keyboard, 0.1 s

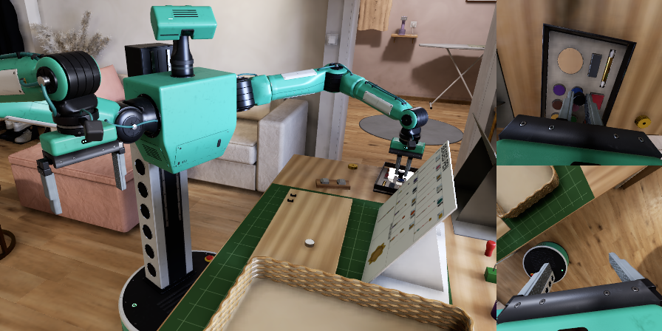R -279 319 599, 0 100 0, -67 0 -74, 110. L 569 574 1266, -2 100 4, -89 -3 46, 21. Base. Camera 624, 0 40 92, 100 -1 0

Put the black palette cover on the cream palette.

L> a1 w1 x21
